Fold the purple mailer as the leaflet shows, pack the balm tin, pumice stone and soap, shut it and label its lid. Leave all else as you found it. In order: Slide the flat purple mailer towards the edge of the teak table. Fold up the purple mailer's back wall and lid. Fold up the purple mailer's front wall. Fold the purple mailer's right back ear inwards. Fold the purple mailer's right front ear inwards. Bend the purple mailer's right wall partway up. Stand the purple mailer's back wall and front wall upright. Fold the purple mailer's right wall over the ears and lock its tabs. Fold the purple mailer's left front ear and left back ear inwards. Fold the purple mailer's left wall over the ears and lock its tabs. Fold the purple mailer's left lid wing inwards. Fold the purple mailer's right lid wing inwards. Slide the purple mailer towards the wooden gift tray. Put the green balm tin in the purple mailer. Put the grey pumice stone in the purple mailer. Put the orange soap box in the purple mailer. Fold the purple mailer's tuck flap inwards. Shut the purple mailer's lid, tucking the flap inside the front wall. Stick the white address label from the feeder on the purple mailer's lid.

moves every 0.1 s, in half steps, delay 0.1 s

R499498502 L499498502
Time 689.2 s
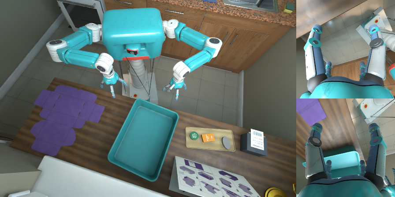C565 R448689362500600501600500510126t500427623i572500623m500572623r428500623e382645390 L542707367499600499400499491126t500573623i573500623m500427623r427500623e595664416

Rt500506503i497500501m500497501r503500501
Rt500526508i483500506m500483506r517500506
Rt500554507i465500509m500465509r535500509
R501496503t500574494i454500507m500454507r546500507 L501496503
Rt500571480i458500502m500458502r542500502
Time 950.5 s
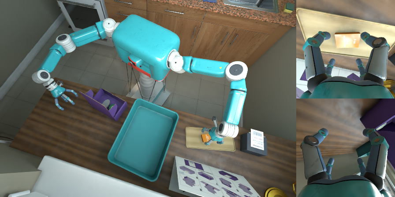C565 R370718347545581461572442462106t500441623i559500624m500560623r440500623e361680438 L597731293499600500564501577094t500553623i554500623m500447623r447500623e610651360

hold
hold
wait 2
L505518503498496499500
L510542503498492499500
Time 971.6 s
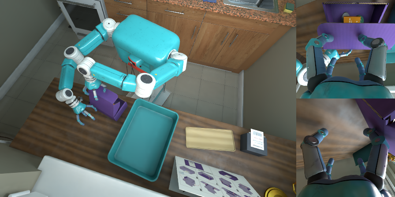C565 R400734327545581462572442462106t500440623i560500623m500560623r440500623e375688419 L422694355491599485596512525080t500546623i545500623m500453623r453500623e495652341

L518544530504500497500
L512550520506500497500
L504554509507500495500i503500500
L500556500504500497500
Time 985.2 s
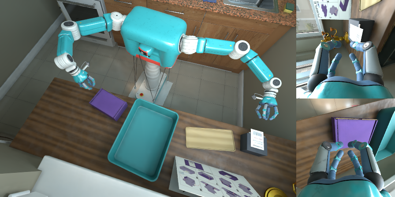C565 R407701367534593483526473407021t500483623i517500623m500517623r483500623e376662447 L676706319474530408437567540034t500524623i523500623m500476623r476500623e644675422

R499496502e499512497 L501496503e500514504
R499492502e499514497 Le498512504
Re499518497 Le499514502
Re500518496 Le497514501
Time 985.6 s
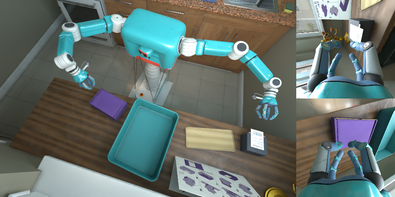C565 R407701367534593483526474407021t500483623i517500623m500517623r483500623e376665446 L676707319474530408437567540034t500524623i523500623m500476623r476500623e644678422

Re500518496 Le497516501
Re500522496 Le496518500
Re501522494 Le496520500
Re501524494 Le495522497
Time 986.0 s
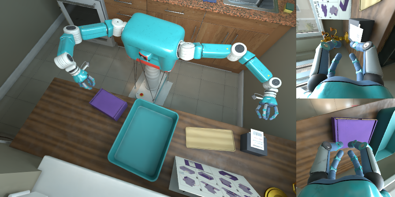C565 R407700367534593483526473407021t500483623i517500623m500517623r483500623e376669445 L676707319474530408437567540034t500524623i523500623m500476623r476500623e643681423

Re501526494 L502496501e495522497
R501496503e501524494 Le495522497
Re501522494 Le495520497
R501498503e501522494 Le493520496
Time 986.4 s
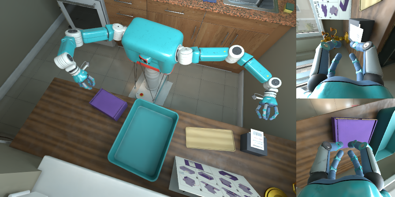C565 R407700367534593483526474407021t500483623i517500623m500517623r483500623e377675444 L676706319474530408438567540034t500524623i523500623m500476623r476500623e641687422

Re502524492 Le493522496
Re502524492 L500498500e494522494
R502498501e502520492 Le494522494
Re502520492 Le492522493
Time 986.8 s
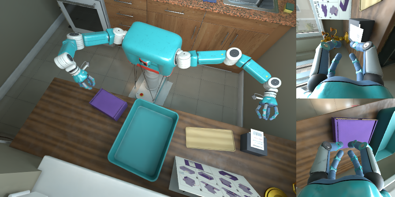C565 R407700367534593483526473407021t500483623i517500623m500517623r483500623e377680442 L676706319474530408438567540034t500524623i523500623m500476623r476500623e640691421

Re502520492 Le492520493
R499498502e501514494 Le496514495
Re501508498 L502498501e496508498
Le496500498
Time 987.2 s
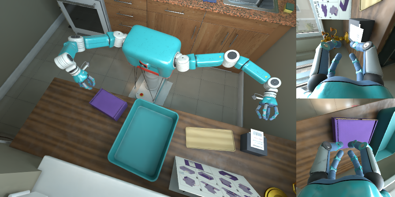C565 R407700367534593483526473407021t500483623i517500623m500517623r483500623e377683441 L676706319474530408438567540034t500524623i523500623m500476623r476500623e639694419

hold
hold
hold
hold
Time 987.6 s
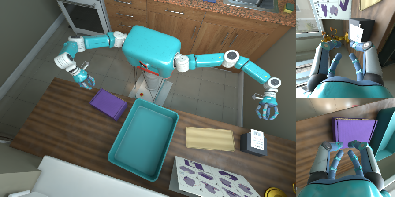C565 R407700367534593483526473407021t500483623i517500623m500517623r483500623e378683440 L676706319474530408437567540034t500524623i523500623m500476623r476500623e639694419

hold
hold
hold
hold
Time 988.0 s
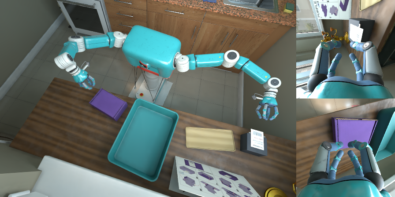C565 R407701367534593483526473407021t500483623i517500623m500517623r483500623e378683440 L676707319474530408438567540034t500524623i523500623m500476623r476500623e639694419

hold
hold
L498534487486500504500
L497568473473502508500
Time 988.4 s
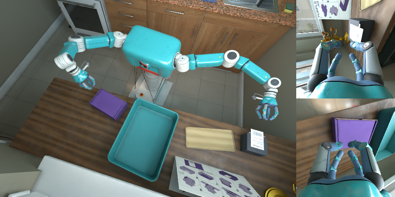C565 R407701367534593483526473407021t500483623i517500623m500517623r483500623e378683440 L676709318474526407437568537034t500524623i523500623m500476623r476500623e639696419

L498584467467502509500
L496580466467502509500
L491560463476500507500
L490538460486500504500
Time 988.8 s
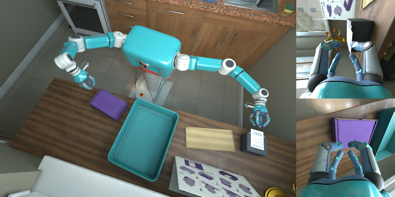C565 R407701367534593483526474407021t500483623i517500623m500517623r483500623e378683440 L675725310472503404433570522034t500524623i523500623m500476623r476500623e640714413

L489516462495500502500
L491502467497500501500
L494496481
hold
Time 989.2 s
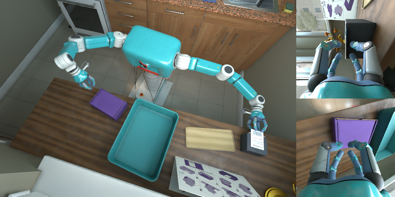C565 R407701367534593483526473407021t500483623i517500623m500517623r483500623e378683440 L673727303472500404432570520034t500524623i523500623m500476623r476500623e638717406

hold
hold
hold
hold
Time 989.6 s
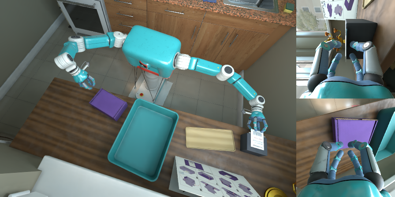C565 R407701367534593483526474407021t500483623i517500623m500517623r483500623e378683440 L673727303472500404432570520034t500524623i523500623m500476623r476500623e638717406

L499498502
L499500502
hold
hold
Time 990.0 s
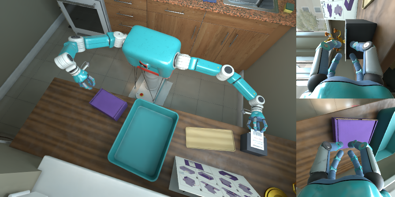C565 R407701367534593483526474407021t500483623i517500623m500517623r483500623e378683440 L673728303472500404432570520034t500524623i523500623m500476623r476500623e638717406

hold
Lt500495500i494500500m500505500r505500500
hold
Lt500495500i494500500m500505500r505500500
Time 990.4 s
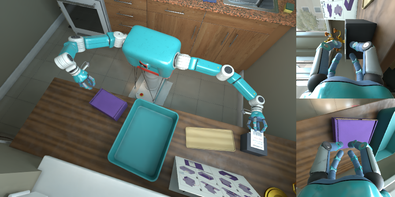C565 R407701367534593483526474407021t500483623i517500623m500517623r483500623e378683440 L673728303472500404432570520030t500522623i521500624m500478623r478500623e638717406

Lt500495500i494500500m500505500r505500500
Lt500495500i494500500m500505500r505500500
Lt500495500i494500500m500505500r505500500
Lt500495500i494500499m500506500r505500500
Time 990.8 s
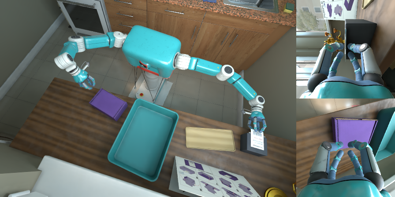C565 R407701367534593483526474407021t500483623i517500623m500517623r483500623e378683440 L673728303472500404432570520017t500515623i514500624m500484623r484500623e638717406

Lt500495500i494500499m500506500r505500500
Lt500495500i494500500m500506500r505500500
Lt500495500i495500500m500506500r506500500
Lt500495500i500500499m500506500r506500500
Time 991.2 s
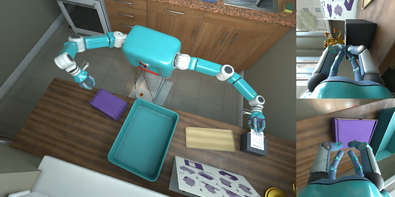C565 R407701367534593483526474407021t500483623i517500623m500517623r483500623e378683440 L672728303472500404432570520006t500509623i509500624m500490624r490500624e638717406

Lt500495500i501500499m500507499r506500500
Lt500494499m500502499r506500499
Lt500496497i492500497m500507496r506500496
Lt500492495i486500494m500512493r511500493
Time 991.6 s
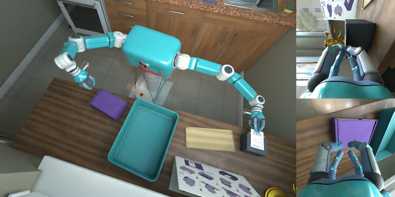C565 R407701367534593483526473407021t500483623i517500623m500517623r483500623e378683440 L673728303472500404432570520003t500508625i510500623m500491625r492500625e638717407

Lt500490493i483500492m500516490r514500490
Li485500492
L503492504
L504480509
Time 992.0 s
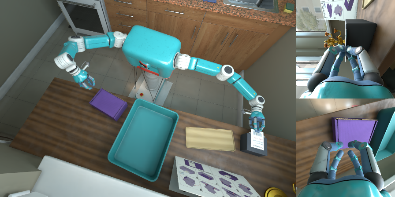C565 R407701367534593483526474407021t500483623i517500623m500517623r483500623e378683440 L672728303471500404432570520001t500507623i507500623m500493624r493500623e638717406

L506470515
L508468518500500500500
L504468514t500494496i491500495m500510494r509500495
L500466512m500510495
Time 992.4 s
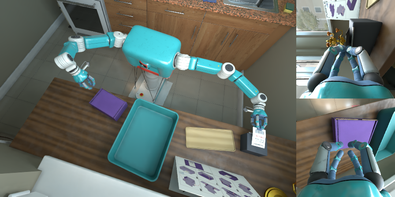C565 R407701367534593483526474407021t500483623i517500623m500517623r483500623e378683440 L674722306471501404432570521000t500507623i507500623m500493623r493500623e639714409

L493464512501500498500
L475464509503500499500
L454466505505500498500
L442470502508500498500
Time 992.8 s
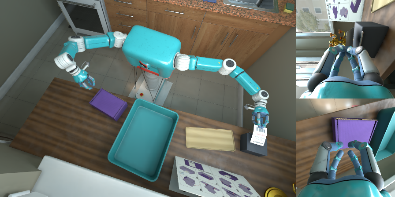C565 R407701367534593483526474407021t500483623i517500623m500517623r483500623e378683440 L668714307471503404433571522001t500507623i507500623m500493624r493500623e640708417

L450478500
L475488500
L496496500500500500500
hold
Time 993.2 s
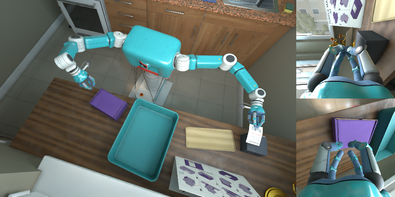C565 R407701367534593483526474407021t500483623i517500623m500517623r483500623e378683440 L661712307472506404433571524001t500507623i507500623m500493624r493500623e641705421

hold
hold
R504498497 L455496491e499506518
R504498493 L409494482e500502525
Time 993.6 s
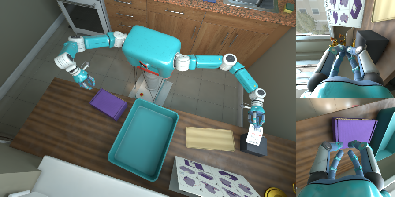C565 R407701367534593483526474407021t500483623i517500623m500517623r483500623e378683440 L661712307472506404433571524001t500507623i507500623m500493624r493500623e641705421

R506498489 L391492479500498500500e500494521
R506498489500502500500 L393494478503498499500e500490509
R507498492 L393494478
R505500491 L391492479
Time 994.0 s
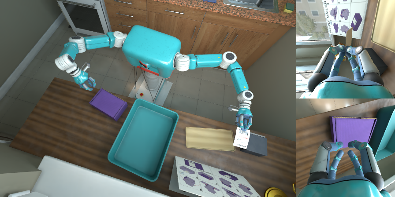C565 R408701365534593483525474407021t500483623i517500623m500517623r483500623e379683439 L638711302473507404433570524001t500507623i507500623m500493624r493500623e641704425

R505500491 L392492482
R507498492 L392490484502502501500
R507498492500502500500 L391488490503502499500
R505498491 L393486496503502499500
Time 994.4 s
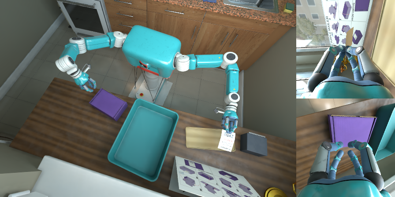C565 R409701363533593483525474407021t500483623i517500623m500517623r483500623e380683437 L614710298472508404434570526001t500507623i507500623m500493624r493500623e640701421

R505498491 L393482500503502499500
R505498491 L392480502503504499500
R508498490 L391480507503504499500
R508498490 L392478509504504497500m500509495r510500494
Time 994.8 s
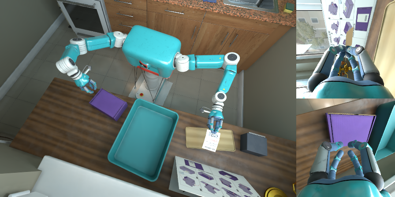C565 R411701360533593483524474407021t500483623i517500623m500517623r483500623e382683434 L587706298470511405435570529001t500507623i507500623m500493624r493500623e638693412

R505498491499502502500 L393478512505504498500
R504498493 L393478512
R507498492 L395478513503504499500
R508498490 L394478515503504499500
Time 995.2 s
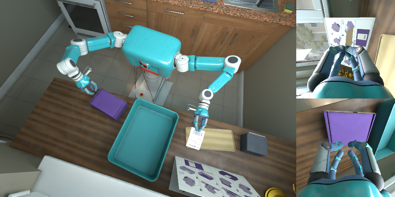C565 R411702359533593482523474406021t500483623i517500623m500517623r483500623e383683433 L567703300468514406436570532001t500507623i507500623m500493624r493500623e635690403

R505498491500502500500 L392482518503504499500
R505498491 L393482521503506499500
R507498492 L395484525
R507496492 L396486527500506500500
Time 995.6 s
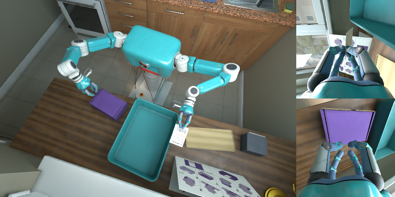C565 R413702356532593482523474406021t500483623i517500623m500517623r483500623e385683431 L541699305465517408438570536001t500507623i507500623m500493624r493500623e626688383

R505498491 L396488532500506500500
R505498491500502500500 L397490535500506500500
R505498491 L397492535500506500500
R507498492 L397494537500506500500
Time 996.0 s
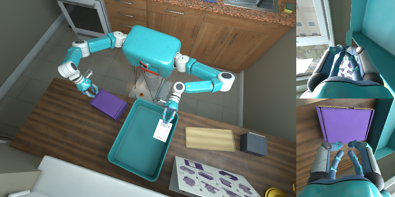C565 R414702354532593482522474406021t500483623i517500623m500517623r483500623e387683429 L521698311461517409440570539001t500507623i507500623m500493624r493500623e616688370

R507498492 L399496543499506502500e408494438
R505498491 L400500545499506502500e402492446
R507498492500502500500 L403500547497504501500e396494452
R507496492 L404502550497504501500e390496460
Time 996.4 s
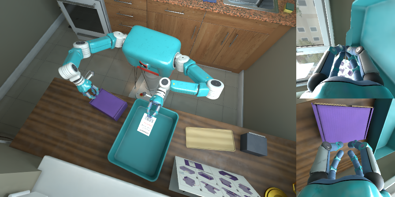C565 R415703352532593482522474406021t500483623i517500623m500517623r483500623e389683427 L499698320457516411441569541001t500507623i507500623m500493624r493500623e596687357

R505496491 L405506553497506501500e389500469
R505498491 L406508555497506501500e386500479
R507498492 L407510556496504503500e384502487
R507498492 L408512559496504503500e384504496
